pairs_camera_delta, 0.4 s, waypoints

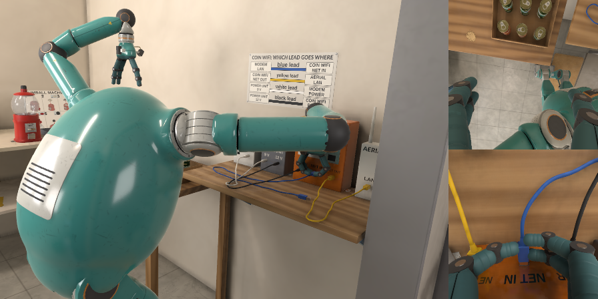R 323 96 1188, 3 94 33, -73 -20 65, 7, tips 0 -13 130, 12 8 129, -12 12 131. L -385 -269 1286, -4 97 22, 79 17 -59, 126, tips 0 75 145, 12 -74 147, -12 -74 147. Base. Camera 1209, 4 -97 -22

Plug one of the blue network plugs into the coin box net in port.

R: position x=+7 y=-2 z=+7 rotation rx=+0.1 ry=+0.1 rz=-0.1 grip=-7 thumb thumb_x=+0 thumb_y=+25 thumb_z=-20 index index_x=+0 index_y=-19 index_z=-13 middle middle_x=+0 middle_y=-24 middle_z=-15 | L: position x=+0 y=+0 z=+0 | base forward=+0 left=+0 turn_left=+0.0
